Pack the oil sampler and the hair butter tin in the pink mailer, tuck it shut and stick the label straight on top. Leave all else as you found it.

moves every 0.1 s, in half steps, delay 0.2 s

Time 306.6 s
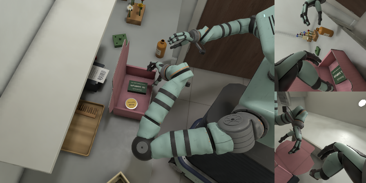C561 R551701427413534466471406481039t513513604i518565605m503566605e665706468 L527706384454589493515500401065t512500604i518422605m504422605e518686301

R500460500e498450490 L500460500e515448488
R500460500e498450490 L502460499e514448491
R502458499e499450492 L501458497e514450491
R502460499e499452492 L501460497e514454493
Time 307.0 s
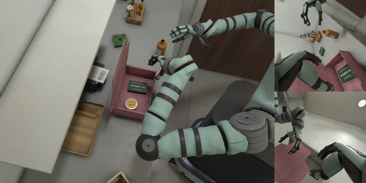C561 R551690427413534466471406481039t513513604i518565605m503566605e665694466 L527694384454589494515501401065t512500604i518422605m504422605e520672299

R501462497e498454490 L502460499e512454493
R501462497e498456490 L500462500e513454495
R500464500e498458490 L502464499e511454496
R500466500e498460490 L502466499e511456496
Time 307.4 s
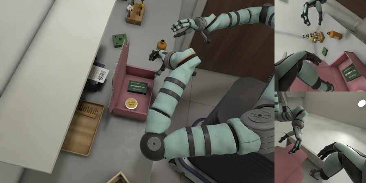C561 R551682426413534466471406481039t513513604i518565605m503566605e666684464 L527686384454589494515501401065t512500604i518422605m504422605e523661297

R502476499e500464487 L500474500499500498500e513462495
R502490499499502498500e500480487 Le509478497
Re498496494 L502498499
hold
